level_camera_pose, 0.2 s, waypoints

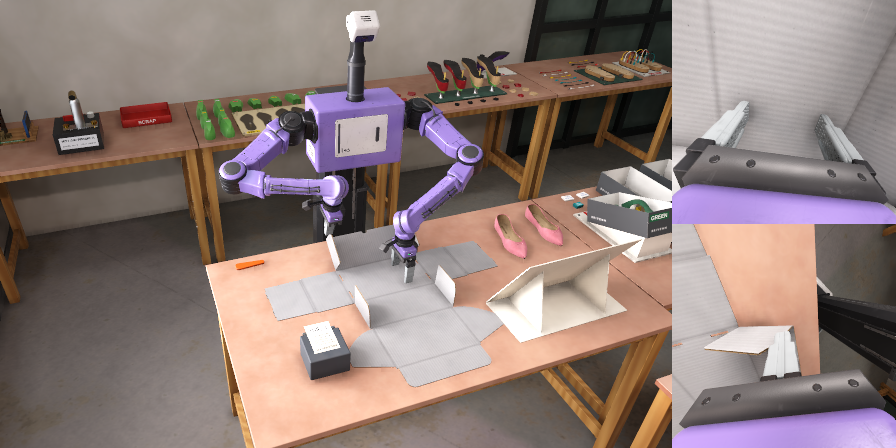R -13 1127 1628, -9 97 21, -34 -23 91, 0. L 248 1241 1549, 0 100 0, -35 0 94, 94. Base. Camera 1255, 1 56 83, 100 -1 0
R497782657491597521466477591000 L562810637500600500465500594094 B500500500

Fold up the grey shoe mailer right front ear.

R501779644493598518466481592000 L562813637500600500465500594094 B500500501
